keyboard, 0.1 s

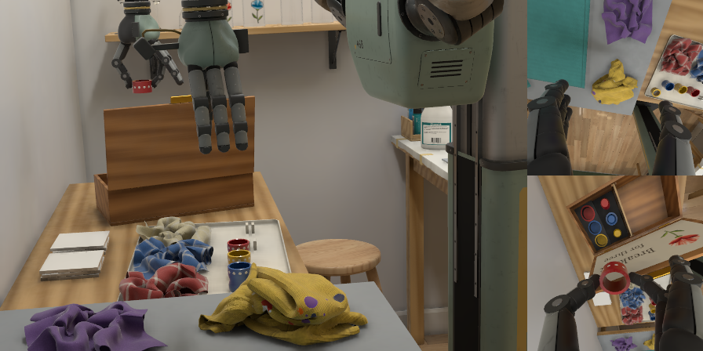R -282 186 1882, -1 100 -1, 100 1 2, 37, tips 0 -29 144, 23 82 144, 0 26 146, -23 86 142. L -75 180 1101, 1 100 0, -22 0 98, 126, tips 0 76 145, 23 -74 147, 0 -74 147, -23 -74 147. Base. Camera 511, -1 22 98, 100 5 0

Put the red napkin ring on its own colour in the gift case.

R> a5 f9 w17 x15
